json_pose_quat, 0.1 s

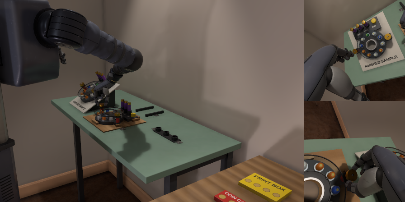R 532 59 71, 0 -1 -100, -33 94 -1, 14, tips 15 27 124, 15 67 125, 6 43 74, -10 40 66, -22 39 59. L 461 316 273, 1 0 -100, -99 17 -1, 96, tips 15 12 123, 21 -106 124, 4 -106 125, -13 -107 122, -28 -104 102. Base. Camera -576 -919 526, 82 49 -29, 52 -86 1
{"right": {"position": [0.532, 0.059, 0.071], "rotation": [0.001, -0.167, 0.986, -0.006], "gripper": 0.014, "thumb": [0.015, 0.027, 0.124], "index": [0.015, 0.067, 0.125], "middle": [0.006, 0.043, 0.074], "ring": [-0.010, 0.040, 0.066], "little": [-0.022, 0.039, 0.059]}, "left": {"position": [0.461, 0.316, 0.273], "rotation": [0.001, -0.644, 0.765, -0.003], "gripper": 0.096, "thumb": [0.015, 0.012, 0.123], "index": [0.021, -0.106, 0.124], "middle": [0.004, -0.106, 0.125], "ring": [-0.013, -0.107, 0.122], "little": [-0.028, -0.104, 0.102]}, "base": [0.000, 0.000, 0.000]}

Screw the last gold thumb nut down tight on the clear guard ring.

{"right": {"position": [0.531, 0.058, 0.071], "rotation": [0.001, 0.008, 1.000, -0.001], "gripper": 0.000, "thumb": [0.017, 0.046, 0.118], "index": [0.018, 0.046, 0.118], "middle": [0.006, 0.043, 0.071], "ring": [-0.010, 0.040, 0.063], "little": [-0.021, 0.039, 0.056]}, "left": {"position": [0.461, 0.315, 0.273], "rotation": [0.002, -0.644, 0.765, -0.002]}}
